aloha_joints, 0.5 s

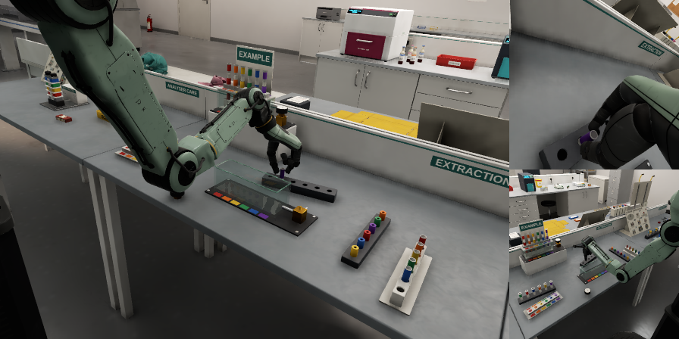R joints -18 22 88 -28 -85 47, 689 105 66, -1 0 -100, 84 -55 0, 8, tips 20 36 149, 21 75 151, 8 52 90, -13 48 80. Torso joints 685. Base. Camera -93 -591 587, 61 65 -45, 74 -66 5
[-0.305, 0.382, 1.535, -0.488, -1.489, 0.818, 0.07, 0.020, 0.036, 0.149, 0.021, 0.075, 0.151, 0.008, 0.052, 0.090, -0.013, 0.048, 0.080, 0.685, 0.000, 0.000, 0.000]

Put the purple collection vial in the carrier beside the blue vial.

[-0.307, 0.378, 1.530, -0.489, -1.480, 0.824, 0.00, 0.020, 0.041, 0.149, 0.022, 0.067, 0.151, 0.008, 0.053, 0.089, -0.013, 0.048, 0.079, 0.685, 0.000, 0.000, 0.000]
